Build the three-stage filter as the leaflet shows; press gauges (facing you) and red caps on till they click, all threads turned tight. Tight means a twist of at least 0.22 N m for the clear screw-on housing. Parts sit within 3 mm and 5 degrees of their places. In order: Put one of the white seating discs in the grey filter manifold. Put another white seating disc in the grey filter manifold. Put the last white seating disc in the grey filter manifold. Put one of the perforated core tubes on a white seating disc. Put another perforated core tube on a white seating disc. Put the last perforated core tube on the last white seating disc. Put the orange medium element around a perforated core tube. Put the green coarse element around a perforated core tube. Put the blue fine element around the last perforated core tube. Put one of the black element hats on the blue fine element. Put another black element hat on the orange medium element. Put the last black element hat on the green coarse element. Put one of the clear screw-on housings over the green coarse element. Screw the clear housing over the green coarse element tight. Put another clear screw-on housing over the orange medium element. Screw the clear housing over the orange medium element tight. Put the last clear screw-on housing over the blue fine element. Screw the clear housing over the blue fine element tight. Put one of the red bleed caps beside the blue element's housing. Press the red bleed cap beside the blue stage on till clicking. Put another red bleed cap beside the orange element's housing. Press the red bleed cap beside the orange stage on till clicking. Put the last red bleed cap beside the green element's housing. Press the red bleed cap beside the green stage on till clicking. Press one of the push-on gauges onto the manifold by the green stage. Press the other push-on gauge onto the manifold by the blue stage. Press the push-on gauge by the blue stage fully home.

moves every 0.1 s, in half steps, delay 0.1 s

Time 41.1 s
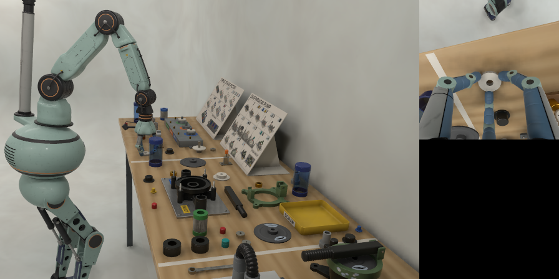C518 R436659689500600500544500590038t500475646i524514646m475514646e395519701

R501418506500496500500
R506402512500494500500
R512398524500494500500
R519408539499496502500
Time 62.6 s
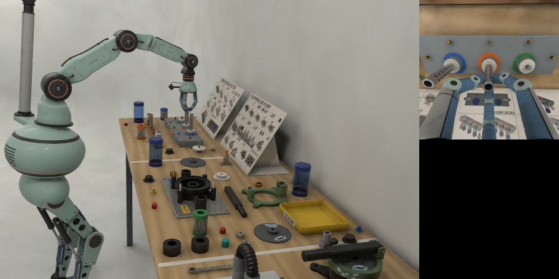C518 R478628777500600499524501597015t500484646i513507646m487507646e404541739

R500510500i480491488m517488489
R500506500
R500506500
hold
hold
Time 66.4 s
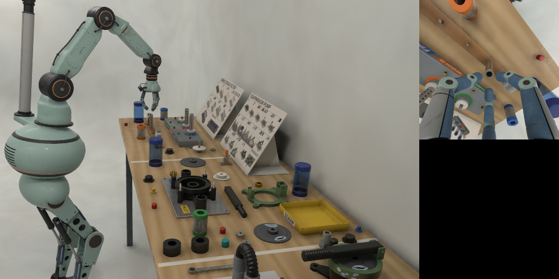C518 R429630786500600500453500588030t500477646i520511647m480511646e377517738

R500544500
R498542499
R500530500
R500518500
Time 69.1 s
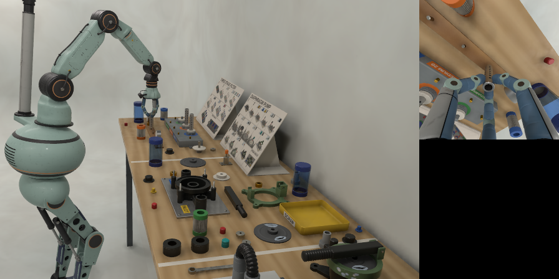C518 R429638786500600500454500589015t500484646i512507646m486507646e380521741

R541430518500530500500
R561438528500536500500
R574452534498538499500
R580464536498538499500
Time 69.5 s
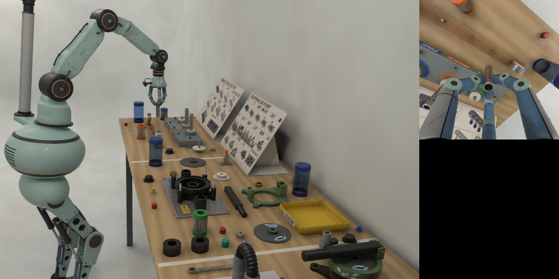C518 R439624790500600500475500597015t500484646i512507646m486507646e380520740

R583470536500538500500
R584476537500538500500
R586482538501536498500
R582496538501534498500
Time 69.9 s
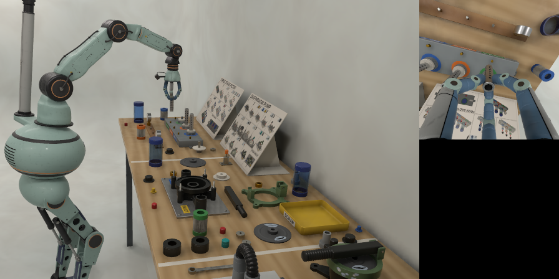C518 R460617799500600500507500600015t500484646i512507646m486507646e393535747

R571512532501532498500
R543526519501522498500
R518532509501512498500
R503526502
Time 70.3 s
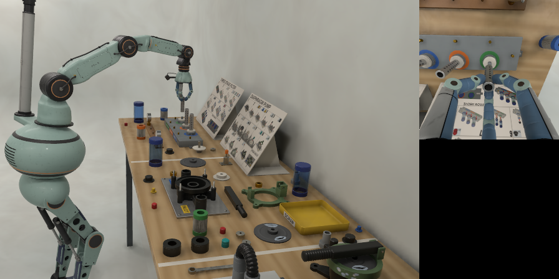C518 R470620803500600500523500597015t500484646i512507646m486507646e401549751

R500520500
R500512500
R500506500
R500502500
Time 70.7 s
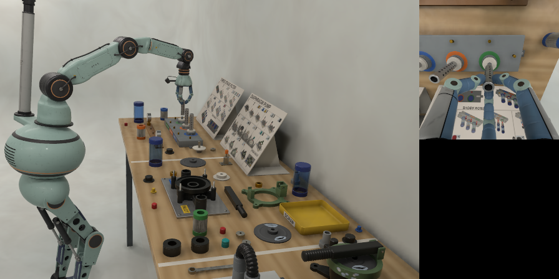C518 R470624804500600500524500597015t500484646i512507646m486507646e401550751

hold
hold
R499510502499500502500
R498518503498500503500
R498524503
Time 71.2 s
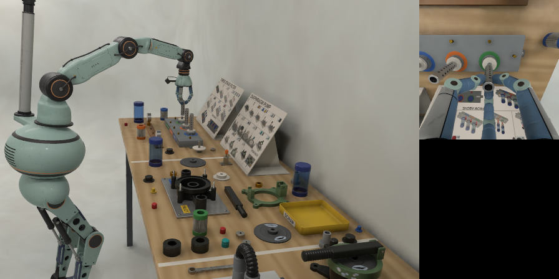C518 R470625804499600500524500597015t500484646i512507646m486507646e402552752

R499522502
R500518500t500515492i482488488m518490489
R500512500
R500506500
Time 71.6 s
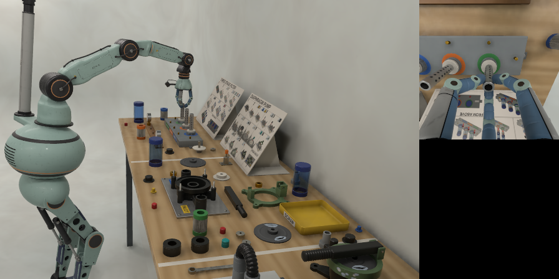C518 R470629804499600499524501597015t500484646i512507646m486507646e402553753

R500504500
hold
R500506500
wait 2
R500502500t500508497i490494495m509495496
R500500500t500501500i499500500m501500500
Rt500498500i502501500m498501500
Rt500496500i503502500m497502500
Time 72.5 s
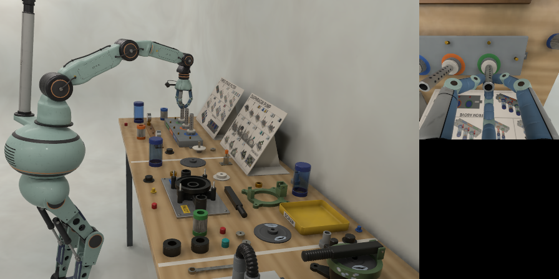C518 R470629804499600499524501597018t500483646i514508647m485508646e402553752

Rt500496499i504502499m496502499
hold
Rt500498500i504502500m498502500
Rm498501501
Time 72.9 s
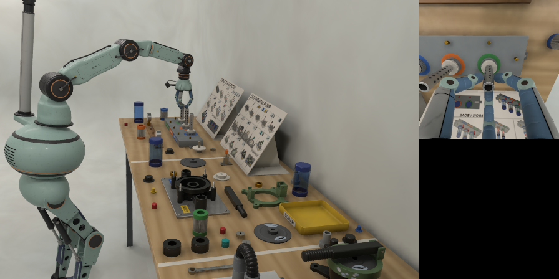C518 R470630804499600499524501597025t500479646i517510646m482510645e402553752

R500496500t500493501i507504501m494504501
R498474499t500487501i511507501m489507501
R495454494i510506500
R474452468500496500500t500493500
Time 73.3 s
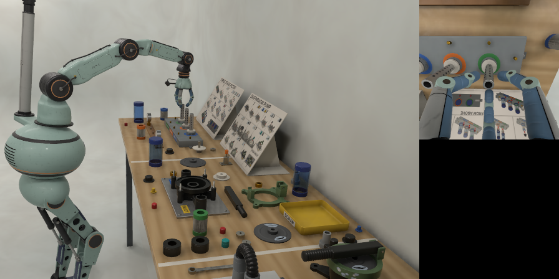C518 R469624803499600499524501597047t500468647i527515647m473515647e401550752

R449464440500490500500
R434478424500488500500
R430494419500490500500m499500500
R432504417500490500500
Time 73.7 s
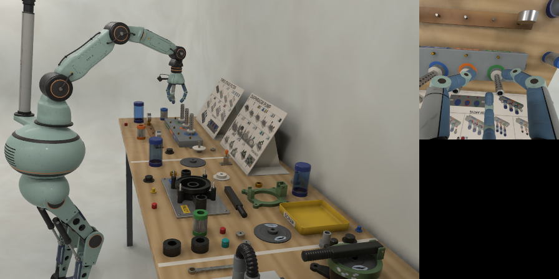C518 R457620789500600500517500599052t500466647i529517646m471517647e390528741

R432510420499488502500
R432512420499490502500
R432514420499490502500
R430516419499490502500
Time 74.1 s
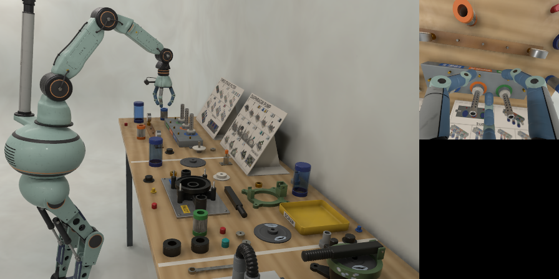C518 R442622771500600500509500600053t500466647i530517646m470517647e379515731

R432518420499490502500
R432524423500490500500
R436530425500488500500
R448540439499490502500
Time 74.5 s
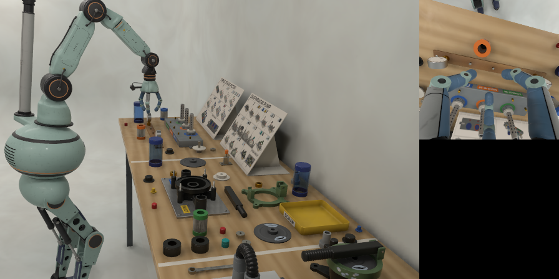C518 R429627756500600501502499600053t500466647i530517646m470517647e371509725

R464546458499492502500
R482540477
R495524494
R500512500
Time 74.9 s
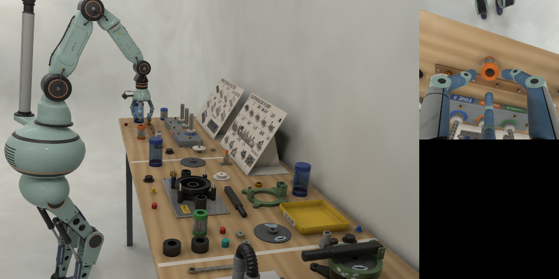C518 R422635748500600501497499600053t500466647i530517646m470517647e370508722

R500506500
hold
hold
hold
R500516503
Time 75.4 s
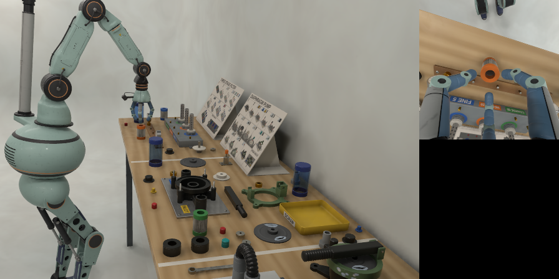C518 R422637748500600500497500600053t500466647i530517646m470517647e371508723

R499532502
R499538502
R499534502
R500524500
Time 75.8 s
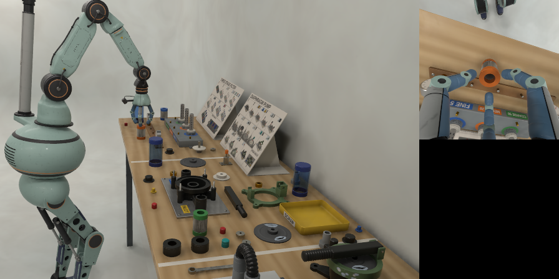C518 R422643749500600500497500600053t500466647i530517646m470517647e376511726

R500512500
hold
R500502500
hold
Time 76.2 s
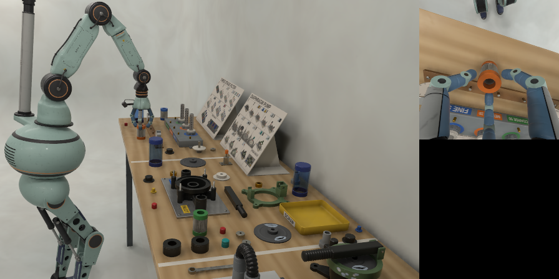C518 R422646749500600500497500600053t500466647i530517646m470517647e377512726

hold
R500500500
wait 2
Rt500505500i496498500m505497500
hold
Rt500505500i496498500
Rt500505500i496498500m505497500
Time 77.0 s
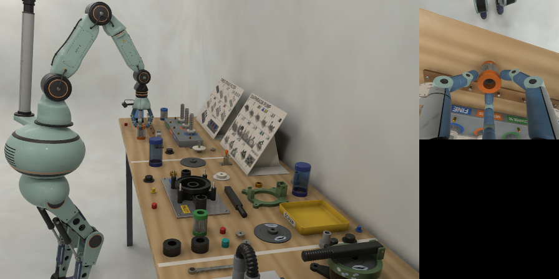C518 R422646749500600500497500600045t500470647i527515646m474515647e377512726

Rt500505500i496498500m505497500
Rt500501500i501500500m505497500
Rt500504498i494496498m506497497
Rt500510496i488493495m512493494
Ri487493495
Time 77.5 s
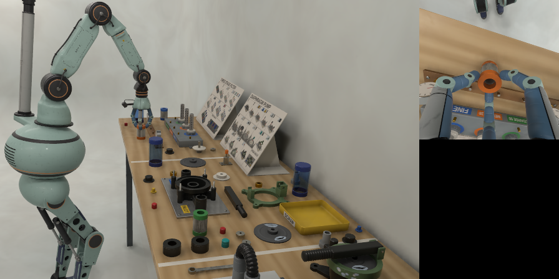C518 R422646749500600500497500600041t500472647i526515647m477513647e377512726

hold
Rm510494496
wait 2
R500474500
R502444501500502500500
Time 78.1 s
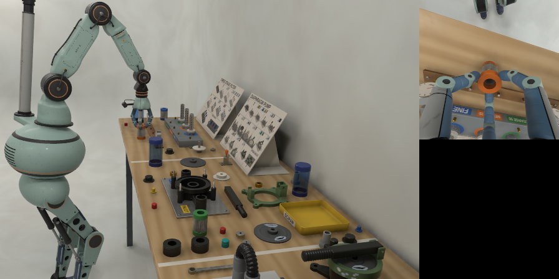C518 R422645749500600500497500600039t500473646i525514646m478513646e376511726

R506418502500506500500
R515402506500510500500t500510496i487493495m511493495
R528398516500510500500t500511496i485492494m512492494
R541402522499510502500t500513495i484491493m514491493
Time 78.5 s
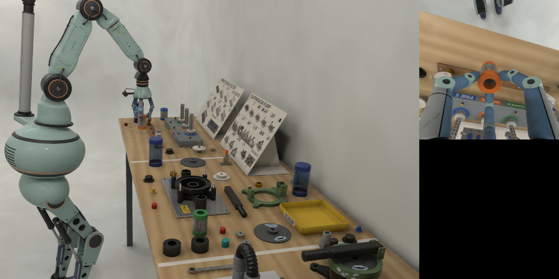C518 R425626750501600501502499600039t500473646i525514646m478513646e366505720

R556414529499510502500i483490493
R571428535500510500500
R581444542500510500500
R588456545500510500500
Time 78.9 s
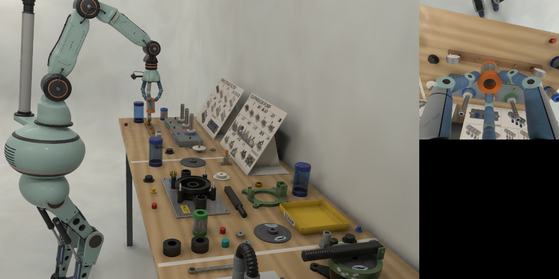C518 R435610755500600500508500600038t500473646i525514646m478513646e367506721

R595468550500510500500
R598478549500510500500
R599486551498510499500
R599490551500510497500
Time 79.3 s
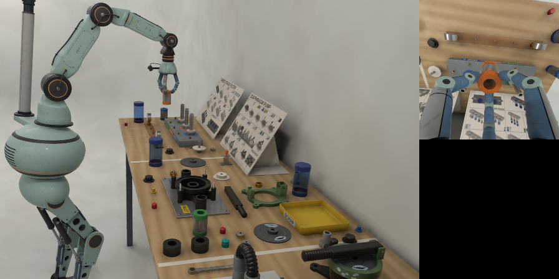C518 R457601767499600500517500599038t500473646i524514646m478513646e385518730

R593502549501510498500
R579514541501508498500
R554528527501506498500
R527534515
